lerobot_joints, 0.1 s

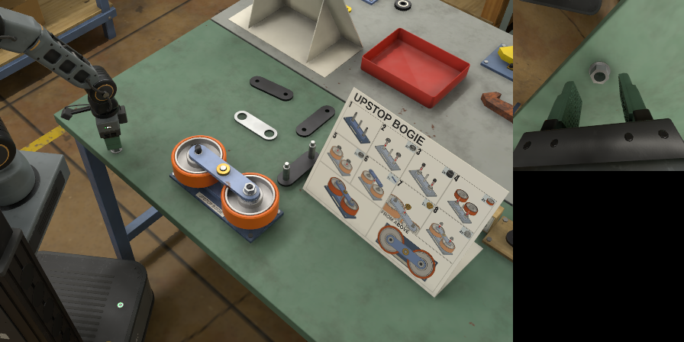R joints 50 9 140 0 31 20, 247 -221 53, 0 0 -100, 94 35 0, 50. Torso joints 505. Base. Camera -772 -741 1229, 63 8 -78, 13 -99 0
{"j1.pos": 49.7, "j2.pos": 9.4, "j3.pos": 140.0, "j4.pos": -0.2, "j5.pos": 30.6, "j6.pos": 19.8, "grip.pos": 54, "t1.pos": 505.4, "forward.pos": 0.0, "left.pos": 0.0, "turn_left.pos": 0.0}

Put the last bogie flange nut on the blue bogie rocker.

{"j1.pos": 49.6, "j2.pos": 12.6, "j3.pos": 140.1, "j4.pos": -0.2, "j5.pos": 27.3, "j6.pos": 13.4, "grip.pos": 54, "t1.pos": 505.4, "forward.pos": -0.1, "left.pos": 0.0, "turn_left.pos": 0.0}
